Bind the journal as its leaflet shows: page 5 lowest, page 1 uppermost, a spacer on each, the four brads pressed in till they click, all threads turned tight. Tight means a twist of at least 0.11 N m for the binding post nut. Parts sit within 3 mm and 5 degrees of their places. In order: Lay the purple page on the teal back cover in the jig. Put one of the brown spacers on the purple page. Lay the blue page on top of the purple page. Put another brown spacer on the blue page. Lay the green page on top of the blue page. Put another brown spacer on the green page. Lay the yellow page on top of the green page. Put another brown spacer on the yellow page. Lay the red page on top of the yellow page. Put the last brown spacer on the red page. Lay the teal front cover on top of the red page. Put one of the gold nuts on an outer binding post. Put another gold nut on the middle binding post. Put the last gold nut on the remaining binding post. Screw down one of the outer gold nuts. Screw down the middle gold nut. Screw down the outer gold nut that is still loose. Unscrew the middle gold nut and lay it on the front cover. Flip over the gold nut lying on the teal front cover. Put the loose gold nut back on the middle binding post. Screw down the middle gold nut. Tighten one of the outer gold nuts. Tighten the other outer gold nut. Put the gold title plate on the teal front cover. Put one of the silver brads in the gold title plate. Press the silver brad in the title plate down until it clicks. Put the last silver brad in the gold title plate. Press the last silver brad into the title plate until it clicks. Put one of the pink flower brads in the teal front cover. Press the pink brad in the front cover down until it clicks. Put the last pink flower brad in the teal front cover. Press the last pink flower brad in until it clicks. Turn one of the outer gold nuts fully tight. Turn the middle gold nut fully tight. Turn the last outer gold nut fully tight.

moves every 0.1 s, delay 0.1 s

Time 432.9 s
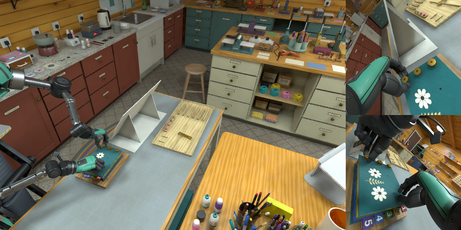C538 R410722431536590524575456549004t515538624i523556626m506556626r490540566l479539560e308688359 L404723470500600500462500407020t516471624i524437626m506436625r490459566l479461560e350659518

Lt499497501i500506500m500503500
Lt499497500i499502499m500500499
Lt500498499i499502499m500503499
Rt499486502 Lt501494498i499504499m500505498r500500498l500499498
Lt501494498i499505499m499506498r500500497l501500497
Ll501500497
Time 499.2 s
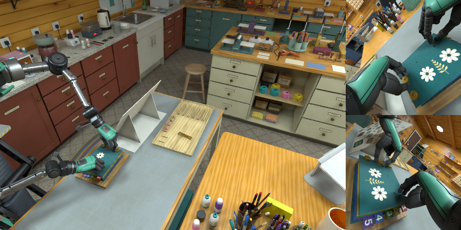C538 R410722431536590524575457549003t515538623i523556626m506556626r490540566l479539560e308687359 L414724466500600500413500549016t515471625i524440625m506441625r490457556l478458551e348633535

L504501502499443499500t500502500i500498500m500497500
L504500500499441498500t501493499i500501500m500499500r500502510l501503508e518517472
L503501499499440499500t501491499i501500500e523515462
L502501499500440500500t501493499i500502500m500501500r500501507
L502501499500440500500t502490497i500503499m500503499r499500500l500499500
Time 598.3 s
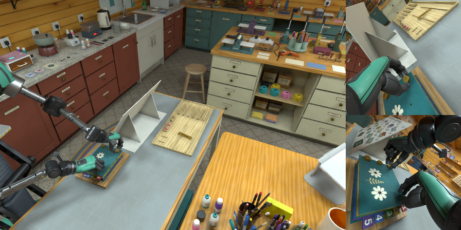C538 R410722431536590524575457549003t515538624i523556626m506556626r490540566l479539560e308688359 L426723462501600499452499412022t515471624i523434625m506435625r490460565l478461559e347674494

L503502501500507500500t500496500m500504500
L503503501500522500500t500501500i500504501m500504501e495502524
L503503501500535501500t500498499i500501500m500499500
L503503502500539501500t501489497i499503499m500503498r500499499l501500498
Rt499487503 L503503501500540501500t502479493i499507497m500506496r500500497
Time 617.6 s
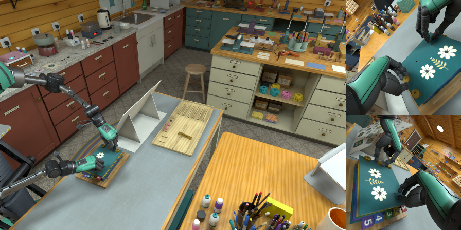C538 R410722431536590524575457549003t515538624i523556626m506556626r490540566l479539560e308687359 L415723466500600501418500557013t515469624i525440626m506443624r490460563l479461557e333662536

L501503500499444500500t502492498m500503499r500500497l500500498
L502502500500440499500t502491498i499507498m500505498l500500498
L502502500500440499500t502490498r500499497l500500498
L502502500500440499500l500499498e513525449
Rt499486502 L502502499500440500500i498507498
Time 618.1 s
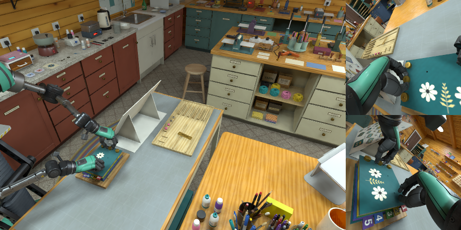C538 R410722431536590524575457549003t515539624i523556626m506556626r490540566l479539560e308688359 L415723467500600499403500475013t514469624i525440626m506443625r490460558l479460553e332676523

L501502499501440500500t503490497r500499499l500499499
L501502499501441500500
L501502498501443500500t503491498i499506498m500503499l500499499
Rt499487503 L501501498501462501500t501497499i500502499m500501499l501500500
L501500499501487501500t500501500i500499500m500499500r500501500l500501500e507495486
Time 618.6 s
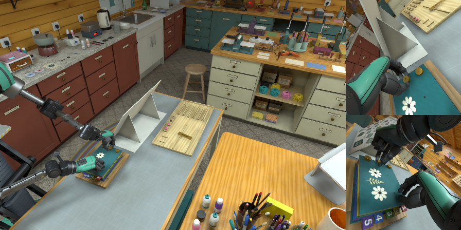C538 R410722431536590524575457549003t515538623i523556626m506556626r490540566l479539560e308688359 L415723467501600499469499405013t514469624i524440626m506443625r490458557l478459551e340681496

L503500501501519500500
L504500502500543500500t499503501i499500500m500499500
L503502502500556501500t500503500i500499499m500498499
Rt499488503 L503502501500558501500t501498500i499502499m500499500r500500509l501501508
L503503501499558501500t501494500e484487556
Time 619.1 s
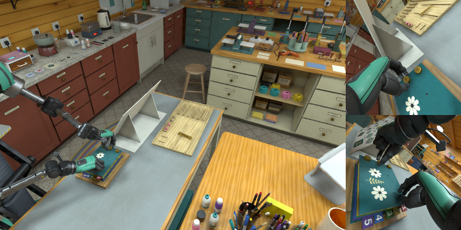C538 R410722431536590524575457549003t515538624i523556626m506556626r490540566l479539560e308688359 L415722466500600500439500421018t514472624i524438626m506440625r491459557l478460552e337681505

L503503501499559501500i499500500m500499501
L503503502499559501500t501499500
L503503502499559500500t501495498i500503499m500502499
L503503502499558501500t500491497i500506498m500505498r499500497l500500497
L504503501499556501500t500490497i499507498m500506498l501500497e509466523
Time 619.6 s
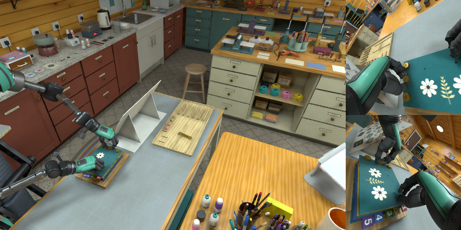C538 R410722431536590524575457549002t515539624i523556626m506556626r490540566l479539560e308688359 L414723466499600501400499510016t515469624i523437625m506438625r491459566l479461559e331671530

L505503501499537500500r500500497e511473514
L504503502498513500500r500500497l501499498e505488506
Rt498487503 L503504501499483501500t499490497l500500498e494513495
L503504501499459501500r500500497l500500498e490527485
L503503502500444500500r500499497l500500498e493532475
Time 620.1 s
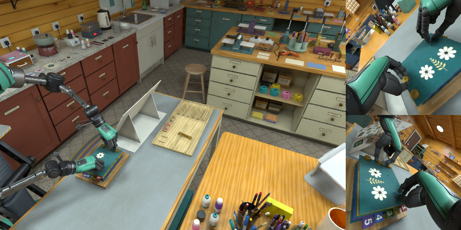C538 R410722431536590524575457549002t515539624i523556626m506556626r490540566l479539560e308688359 L414723466500600500414500552013t515468624i523439625m506440625r490460561l479460555e333663536

L503503502500440499500
L503503502500439499500r500499497l500499498
L503503502500439499500
L502502501501440500500e517519443
L502502501501440500500t501490497r500499499l500499499
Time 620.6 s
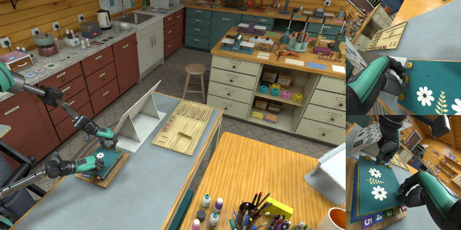C538 R410722431536590524575457549002t515539624i523556626m506556626r490540566l479539560e308688359 L415723466500600498409499458013t514468624i523439625m506440625r490459557l478460552e333678519

L501502501501440501500t501492498i500504499m500504498
L501502500501442501500r499499499l500499499
L500503500502460501500
L500503500501482500500t500493498i499503499m500502499
Rt498486502 Li498504499m500503499r500499500
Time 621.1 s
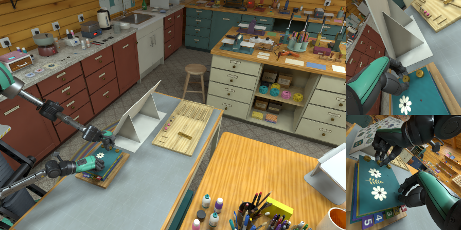C538 R410722431536590524575457549002t515539624i523556626m506556626r490540566l479539560e308688359 L415723466500600500482500402013t514468624i525439625m506440625r490458556l478458551e342680492

Lt500492498i498505499
L502503501500501501500t501491497i498506498m500504498
Li499507498m500503499
hold
L502502500t500494499i499504499m500502500
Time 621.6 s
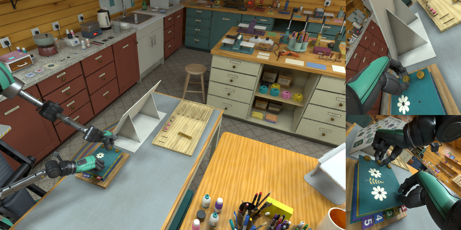C538 R410722431536590524575457549003t515538624i523556626m506556626r490540566l479539560e308688359 L415723466500600500486500401013t515468624i524439625m506441624r490457556l478458551e342679491

L502501501500503500500t500499500i499500500m500501500
L503501501500512500500t500501500i499499500m500499500
Rt498487503 L504501502499532501500t500501500i500498500m500498499e491504532
L504501502499550501500t500502500i500498500e485502550
L503503503500558501500t500502500i500497500m500498500e482498558
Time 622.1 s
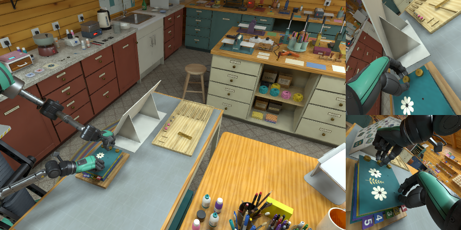C538 R410722431536590524575457549002t515539624i523556626m506556626r490540566l479539560e308688359 L415722466500600500459500409018t515470624i524437626m506439624r490457556l478458551e341680496

L503503502500559500500t500499500i500506500m500503501r500503510l501503509
L503503501499560501500t500499500i500506500m500503501
L503502500499560501500i500506499m500504500
L502503501499560501500i500502499m500505500e490473546
L502503501499559500500m500505500
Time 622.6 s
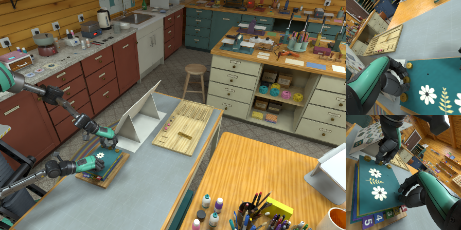C538 R410722431536590524575457549002t515539624i523556626m506556626r490540566l479539560e308688359 L415723466499600501401499487016t515472625i524440626m506441625r490460566l479461560e332675523

L502503500499559501500t500496499i499503499m500500499
L502503500499551501500t501492498i499505498m500501498r500500499l500500498e509470520
L502503500498529500500t501489497i499508498m500503498r500500497l501500497
L502504500498502500500m500504498
L501504500499473500500i498508498r500500497l501499497e491518492
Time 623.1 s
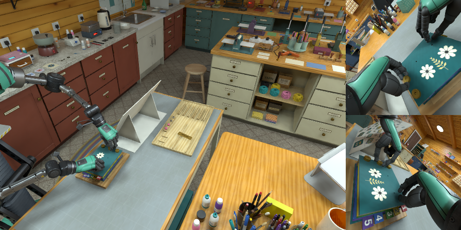C538 R410722431536590524575457549003t515538624i523556626m506556626r490540566l479539560e308688359 L415723466500600500418500558013t515469624i525440626m506443624r490460564l479461558e333662536

L501503500500452500500r500500497
L502503501500442500500t503490498l500500498
L502503501500440499500r500500497l500500498
L502502500500440499500
Rt499487503 L502502500500440499500r500499497l500499498
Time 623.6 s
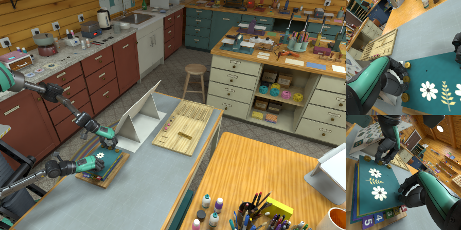C538 R410722431536590524575457549002t515539624i523556626m506556626r490540566l479539560e308688359 L415723467500600500402500479013t514469624i524440626m506443624r490460560l479460554e331673527

L502502500500440500500e518517441
L502502499501440500500
L502502499501440500500t504490497m500503499r500499498l500499498
Rt499486502 L502502498501448500500t503493498i499505498m500502499r500499499l500499499
L502501499501469501500t501498500i500501500m500501500r500500501l500500501
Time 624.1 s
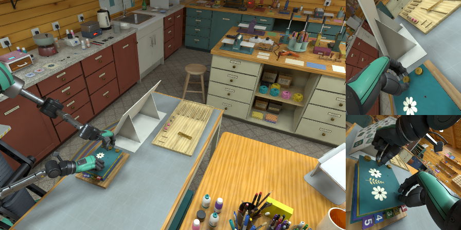C538 R410722431536590524575457549002t515539624i523556626m506556626r490540566l479539560e308688359 L415723467501600499466499406013t514469624i524440626m506443624r490459557l478459552e339681500

L503500500501496501500t500501500i500499500m500499500r500501501
L504500501500526500500t500502500i500499500l500501501e493503525
L504501501500547500500t500503500i500499499m500498499e486503547
L503502501500557500500t500503500i500498500m500498499e482499557
L503503501500559501500t501499500i499506500m500499501r500500508l501501507
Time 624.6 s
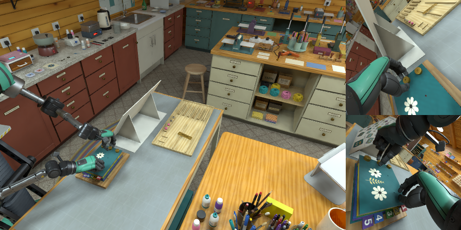C538 R410722431536590524575457549003t515539624i523556626m506556626r490540566l479539560e308688359 L415722466500600500452500412017t514472624i524438626m506441625r490459558l478460553e339680502

L503503501500559501500i499505500m500498501
L503503501499559501500i500507499
L502503501499559501500t501496500i500503499m500501500e489474547
L502503502499559501500t501492498i499504498m500504499r500500499l500500499
L502503502499558501500t501488497i498506498m500505498r500500497l501500497
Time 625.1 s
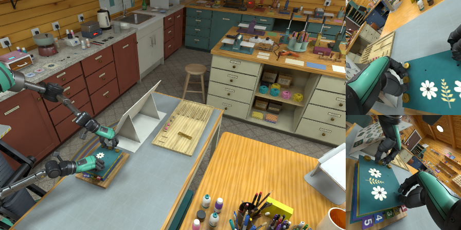C538 R410722431536590524575457549003t515538624i523556626m506556626r490540566l479539560e308688359 L415723466500600501400500506016t515471624i525441626m506439625r490459566l479461560e331673527

L503503502499551501500i498508497m500505498e508469520
L504503502499530500500i498509497r500500497l501500497
L504504502499504500500r500500497
Rt498487503 L503504502499475501500l500500498e493517493
L503504502499454501500t500491498i499507498m500502499r500500497l500500498e491528483
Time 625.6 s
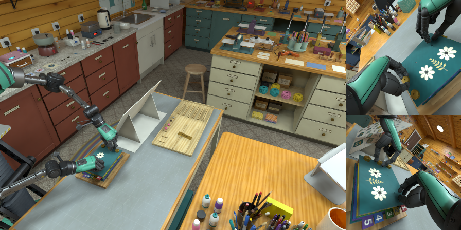C538 R410722431536590524575457549003t515538624i523556626m506556626r490540566l479539560e308687359 L414723466500600500416500554013t515469624i524441626m506441625r490460561l479461556e333662536

L503503503499442500500t501491497i499508497m500503498l500499498e495533473
L503502503500439499500m500504498r500499497l500499498
L503503502501439499500l500499498
L503502501501439500500i498507498l500499498
L502502501501440500500r499499499e517517442
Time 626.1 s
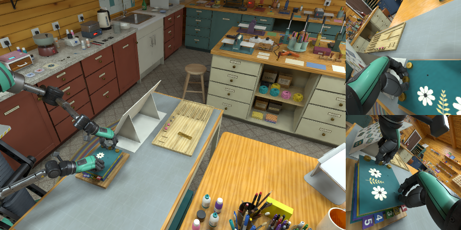C538 R410722431536590524575457549002t515539624i523556626m506556626r490540566l479539560e308688359 L415723466500600499408500461013t513469624i525442625m506440624r490459557l479460552e332676523

L501502501501441500500
L501502500501442500500
L501502500501447501500t502493499i498505499m500501500r500499499l500499499
L500502500501466501500t503493499m500502500
Li498506498
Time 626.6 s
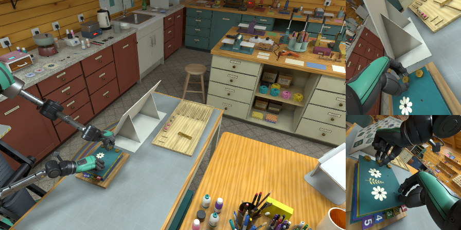C538 R410722431536590524575457549003t515539624i523556626m506556626r490540566l479539560e308688359 L415723466500600499473499404014t513469624i525442626m506440625r490458557l478459551e341680495

L501503501t502493498i498508497m500504498
Lt501491498
hold
L502502500t500495499i499504499m500501500
L502501500500503500500t501500500i500499500m500500501
L503501501499518500500t500501500i500499500m500499500e495503518
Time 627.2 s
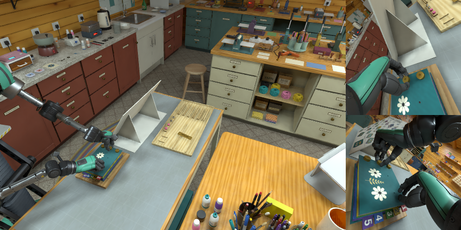C538 R410722431536590524575457549003t515538624i523556626m506556626r490540566l479539560e308688359 L415723466500600500485500401014t515469624i524440626m507440625r490457556l478458551e342679491

L504502502499539501500t500502500i500499500m500498500
L503502502500554501500t500503500i500498500m500498500
L502503502500559501500t500501500i500500499m500499500r500501502l500501502
L502503501499559500500t500498500i499508499m500505500r500502510l501503509e482489558
L503503501499560501500t500498500i499507499r500502510
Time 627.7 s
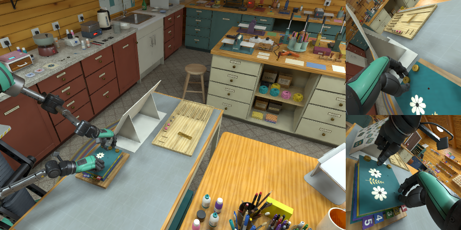C538 R410722431536590524575457549002t515539624i523556626m506556626r490540566l479539560e308688359 L415723467500600500423500437020t515473624i524439626m507438625r490458557l478459552e336680509

L502503501499560501500i499504500m500505500
L502503501500560501500i499500499m500506500
L501503500499559501500t500496499i499503499m500501499
L501503499499559501500t500492498i499507497m500502498r500500499l500500499e506468527
L501503500498545500500t501489497i499511497m499503498r500500497l500500497e510470518
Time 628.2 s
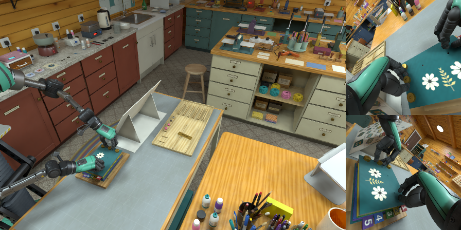C538 R410722431536590524575457549003t515539624i523556626m506556626r490540566l479539560e308688359 L415723467499600501403499522015t515472625i524440626m507444626r490460566l479461559e331669532

Rt499487503 L502503501t502489497m499505497l501500497
L501504501499493500500i498511497r500500497e496506498
L501504501500466501500t501491498i497509497m500503499r500500497l501499498e491523489
L502503501500448500500t502492498l501500498
L502503501500441499500t503491498r500500497l500500498
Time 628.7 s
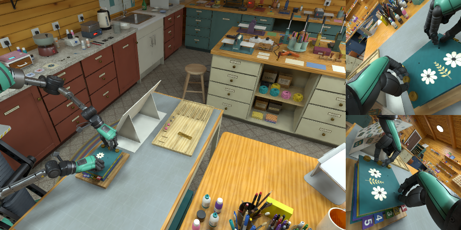C538 R410722431536590524575457549002t515539624i523556626m506556626r490540566l479539560e308688359 L415723466500600500409500542012t514470624i525442626m506444625r490460562l479461556e332665534

L502503501500440499500i498510496m500504498l500500498
L502503501500440499500t503489497r500499497l500500498
L502503500500440500500l500499498e515521445
Rt498486502 L502503500500440500500t504488497m500503499r500499498
L502502499501440500500r500499498l500499499
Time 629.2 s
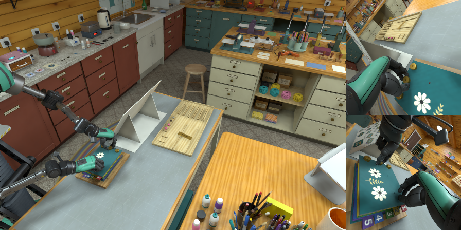C538 R410722431536590524575457549002t515539624i523556626m506556626r490540566l479539560e308688359 L415723467500600499422499437012t514471624i524442626m506444624r490459558l479460552e334679516

L502502499501441500500
L501502498501454501500t502494499i499505499m500502500
L502501498t500501500i500501500m500501500r500501501
Rt499486503 L503500499501506500500i500499500m500500499
L504501501500534500500t500503500m500499499e490503532
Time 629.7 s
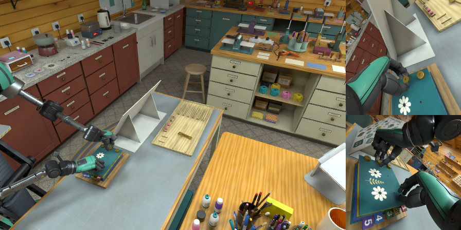C538 R410722431536590524575457549003t515538624i523556626m506556626r490540566l479539560e308688359 L415723467500600500482500402014t513471624i525441626m506443626r490459557l479459552e342680492

L504502501500552500500t500503500i499499499m500498499e484501551
L503502501499558501500t500503500i500498499m500498499e483496558
L502503501500559501500t502493500i499507499m500499500r500500509l500502508
L502503501500559501500t502493500i499505500m500499501
L503502501499559501500i499501500m500498501
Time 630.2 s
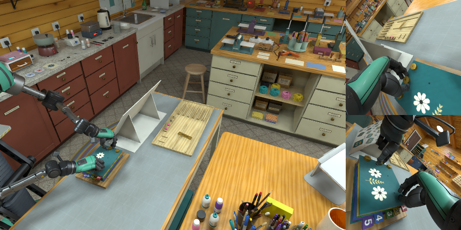C538 R410722431536590524575457549003t515539624i523556626m506556626r490540566l479539560e308688359 L415723466500600501412500452016t514471624i525441626m506440625r491460562l479461556e335678515

L503503501499559501500i499503499m500501500r499500501e491473544
L502503501499559501500t500493498i499506498m500503499r499500498l501499499
L502503501499558501500t500489497i498509497m500505498r500500497l501499497
L503503502499546501500r500500497e509471517
L504503502498523500500m500505498r500500497l501500497
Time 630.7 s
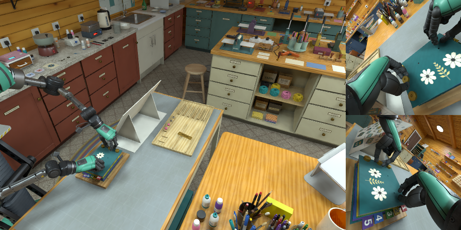C538 R410722431536590524575457549003t515538624i523556626m506556626r490540566l479539560e308688359 L414723466500600501412499548014t515469624i524441626m506440625r490460564l479460557e332666534

L504504502499495500500t500491497r500500497e499502500
L503505502499467500500m500504498r500500497l500500498e491521490
L503504503500449500500t500491498i499507498m500503499r500500497l500500498e492530480
L504503503500441500500t501491497i499507497m500504498l500500498e498531470
L504503503500440500500r500499497l500499498
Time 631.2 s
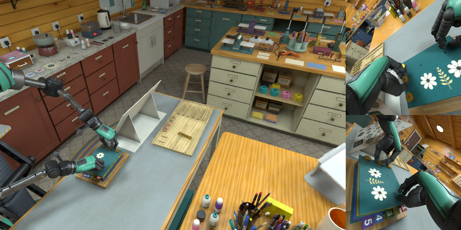C538 R410722431536590524575457549002t515539624i523556626m506556626r490540566l479539560e308688359 L414723466500600500401500516013t513469624i524441626m506440625r490460560l479460554e331668533

L503502502500439499500l500499498
L503502502501439499500t502490498
L502502502501440500500t502491498i498506498m500503499r500499499l500499499
L502502501501441501500t502492499i498505499m500502500l500499499e520507440
L501502500501442501500t502493498i499504499m500501500
